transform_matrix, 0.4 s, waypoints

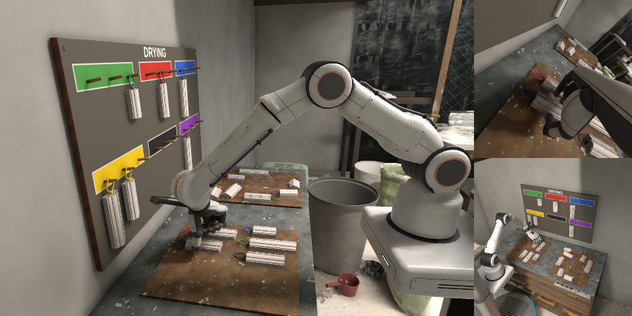R 690 -71 811, 3 -1 -100, -10 -100 0, 32, tips 22 29 161, 22 104 162, 9 62 105, -14 57 94, -30 56 84. Base. Camera 490 741 1382, 9 -94 -32, -100 -9 -1
matrix: 0.995 -0.098 0.026 0.690 -0.098 -0.995 -0.007 -0.071 0.026 0.005 -1.000 0.811; gripper: 0.032; thumb: 0.022 0.029 0.161; index: 0.022 0.104 0.162; middle: 0.009 0.062 0.105; ring: -0.014 0.057 0.094; little: -0.030 0.056 0.084
base: 0.000 0.000 0.000

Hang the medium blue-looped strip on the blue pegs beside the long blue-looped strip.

matrix: 0.995 -0.098 0.032 0.691 -0.098 -0.995 -0.007 -0.060 0.032 0.003 -0.999 0.797; little: -0.030 0.056 0.083
